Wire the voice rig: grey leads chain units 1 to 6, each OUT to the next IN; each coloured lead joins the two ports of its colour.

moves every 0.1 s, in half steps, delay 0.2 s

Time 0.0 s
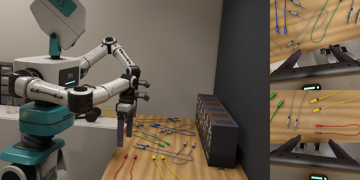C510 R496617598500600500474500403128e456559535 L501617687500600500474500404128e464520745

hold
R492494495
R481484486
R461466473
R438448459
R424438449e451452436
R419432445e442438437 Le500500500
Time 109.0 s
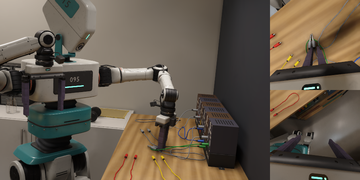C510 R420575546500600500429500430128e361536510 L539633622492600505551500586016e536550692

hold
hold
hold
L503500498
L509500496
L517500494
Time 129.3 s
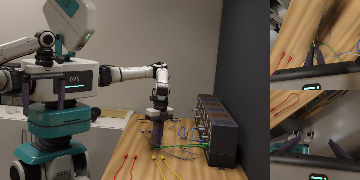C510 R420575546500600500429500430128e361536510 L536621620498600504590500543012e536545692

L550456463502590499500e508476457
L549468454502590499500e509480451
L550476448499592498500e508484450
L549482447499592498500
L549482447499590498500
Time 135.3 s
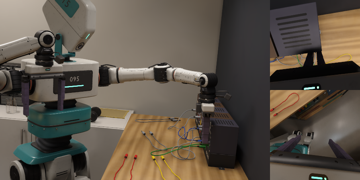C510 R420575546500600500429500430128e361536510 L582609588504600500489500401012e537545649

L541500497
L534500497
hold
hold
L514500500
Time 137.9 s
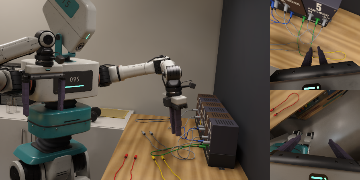C510 R420575546500600500429500430128e361536510 L545604591516598509552500414022e537535658

L391528504512426492500
L398526504511430495500
L410522504511438498500
L434516505509454499500
L459510503504470499500
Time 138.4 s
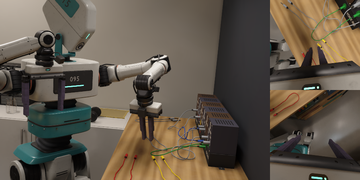C510 R420575546500600500429500430128e361536510 L516611592511595529594499466022e532535641

L481504500
L494500499500496500500
L500500500
hold
hold
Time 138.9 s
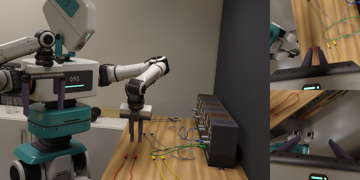C510 R420575546500600500429500430128e361536510 L508613593506594534599499484022e531535638

hold
L488512500
L477528501
L464544504501498502500e495514482
L457556504
L465558501500498500500
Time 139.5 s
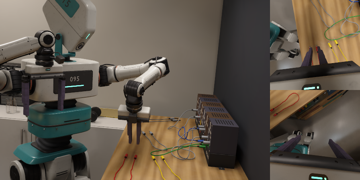C510 R420575546500600500429500430128e361536510 L505617593506594534599500484022e531537636

L479556501
L491540501
L498524501
L500512500
hold
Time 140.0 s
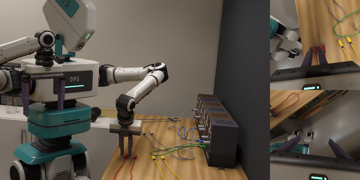C510 R420575546500600500429500430128e361536510 L498631594505594535599500486022e530544632

hold
hold
hold
L500500500500500500477
hold
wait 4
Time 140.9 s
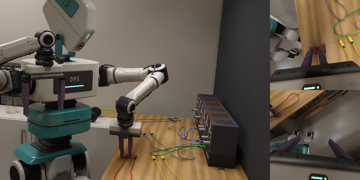C510 R420575546500600500429500430128e361536510 L498632594505594534599500486019e530544632

hold
hold
L504490502
L509476506498504501500
L518450512498510501500
L530422524500518500500
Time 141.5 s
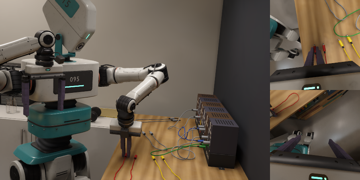C510 R420575546500600500429500430128e361536510 L499630594505594534599500485010e531543634

L547412536502526499500
L564422551502532499500
L581440562503536501500e517472592
L591462570503540501500e516486602
L595474572502542499500e513500608
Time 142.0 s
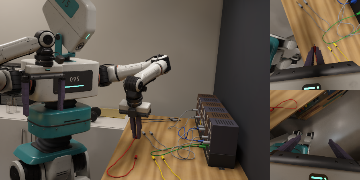C510 R420575546500600500429500430128e361536510 L514609605513594531591500459010e535533652

L596478574502544499500e507510613
L596480574502544499500e498518614
L596480574502542499500e489524612
L592478569502540499500e484528604
L588480565502538499500e479530592
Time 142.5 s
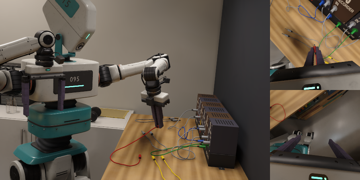C510 R420575546500600500429500430128e361536510 L541603625525594523568500426010e536536684

L570484552502532499500
L546490534502522499500
L525494517502512499500
L510496505
hold
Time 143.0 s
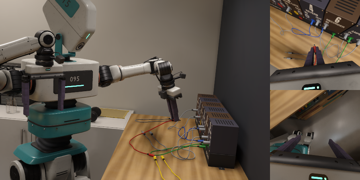C510 R420575546500600500429500430128e361536510 L557599638530594516547501412010e532542701

hold
hold
B500500504
B500500517
B500500534
L502502503 B500500549
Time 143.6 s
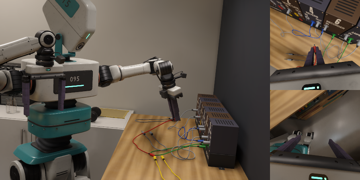C510 R422575546500600500430500429128e363536509 L557599641530594517549501413010e530542704

R503500501 B500500559
L499500503 B500500564
R501500502 B500500563
B500500556
B500500545
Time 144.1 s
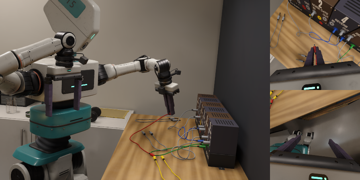C510 R442575551500600500447500415128e392536502 L552599673525594523567500425010e512543729

R499500498 B500500530
L501500497 B500500514
R498500497 L501500494
L501500497
hold
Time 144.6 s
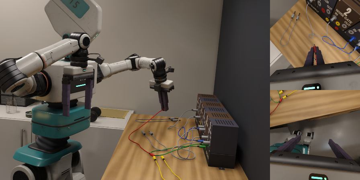C510 R450575555500600500456500410128e406536501 L548599687523594525574501433010e502543738

hold
L516500502500512500500
L535500499499528498500
L563500497499548498500
L589502497500568500500
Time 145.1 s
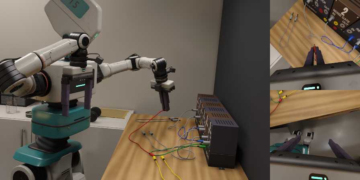C510 R449575554500600500456500410128e405536501 L552599686525594523566500425010e502543738

L607506495500580500500
L610514493499582498500
L598542493499570498500
L582570494501552497500e516508485
L557590496501530497500e516510485
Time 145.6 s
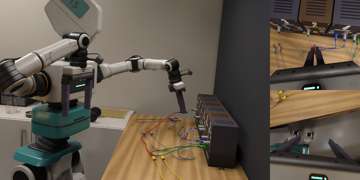C510 R449575555500600500456500410128e405536501 L578604685533594501504500400010e504546737

L534592497
L519570500499502498500
L509544499
L503520498
hold
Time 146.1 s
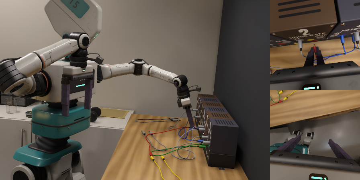C510 R449575555500600500456500410128e405536501 L588624684534594497491500400010e507549734

hold
L498500501
hold
hold
hold
L509500496500502500500
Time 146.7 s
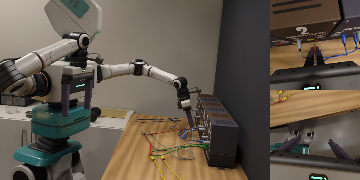C510 R449575555500600500456500410128e405536501 L588624684534594497491500400010e508549733

L518500491
L521502491502502499500
L519500497
L521500499
L522500497
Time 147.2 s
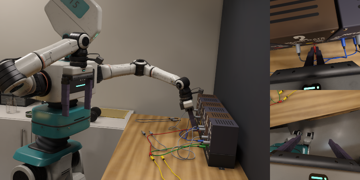C510 R449575554500600500456500410128e405536501 L592625683534594497489501401010e510549730

L528500499
L532500498
L528500499
hold
hold
